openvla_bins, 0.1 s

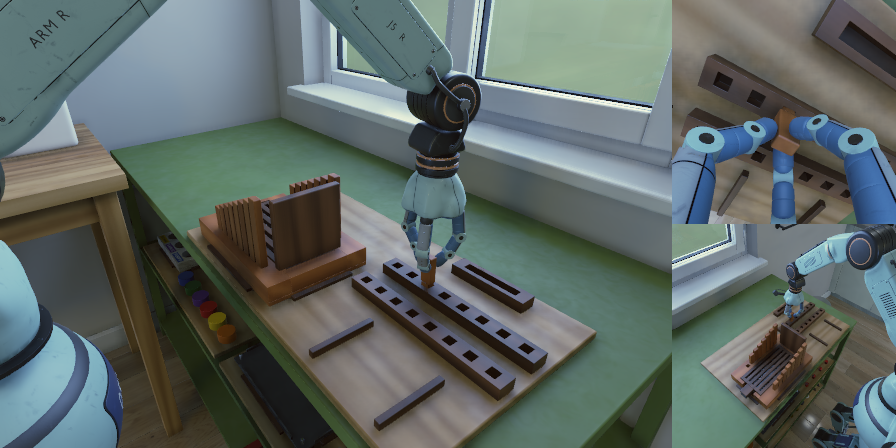R 147 56 698, 3 88 47, 58 37 -72, 14, tips 0 -15 146, 13 6 146, -14 7 146. Base. Camera 466, -2 -88 -47

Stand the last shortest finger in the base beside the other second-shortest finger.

127 123 127 128 128 128 0 128 128 128 129 128 128 128 128 128 128 128 128
